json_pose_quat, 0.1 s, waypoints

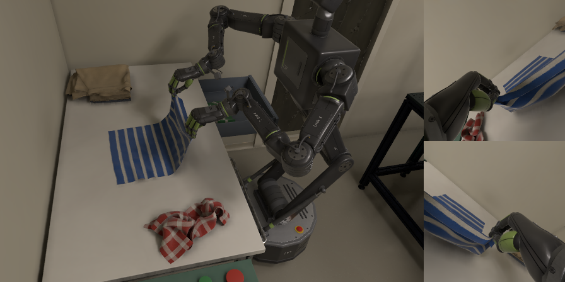R 525 -160 973, 40 0 -92, 92 7 40, 0, tips 15 57 117, 22 58 126, 5 59 126, -13 50 122, -28 52 109. L 519 103 980, 41 1 -91, -91 7 -41, 0, tips 19 -55 118, 23 -61 127, 4 -51 124, -13 -48 122, -28 -51 109. Base. Camera 749 996 1759, -25 -71 -66, -96 27 6
{"right": {"position": [0.525, -0.160, 0.973], "rotation": [0.147, 0.667, 0.717, 0.140], "gripper": 0.000, "thumb": [0.015, 0.057, 0.117], "index": [0.022, 0.058, 0.126], "middle": [0.005, 0.059, 0.126], "ring": [-0.013, 0.050, 0.122], "little": [-0.028, 0.052, 0.109]}, "left": {"position": [0.519, 0.103, 0.980], "rotation": [0.156, -0.666, 0.716, -0.141], "gripper": 0.000, "thumb": [0.019, -0.055, 0.118], "index": [0.023, -0.061, 0.127], "middle": [0.004, -0.051, 0.124], "ring": [-0.013, -0.048, 0.122], "little": [-0.028, -0.051, 0.109]}, "base": [0.000, 0.000, 0.000]}

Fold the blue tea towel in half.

{"right": {"position": [0.472, -0.164, 0.931], "rotation": [0.111, 0.673, 0.723, 0.107], "thumb": [0.021, 0.080, 0.101], "index": [0.019, 0.032, 0.113], "middle": [0.005, 0.043, 0.118], "little": [-0.028, 0.053, 0.110]}, "left": {"position": [0.465, 0.100, 0.929], "rotation": [0.118, -0.673, 0.723, -0.106], "thumb": [0.021, -0.080, 0.101], "index": [0.019, -0.031, 0.112], "middle": [0.005, -0.042, 0.119]}, "base": [-0.001, -0.001, 0.000]}
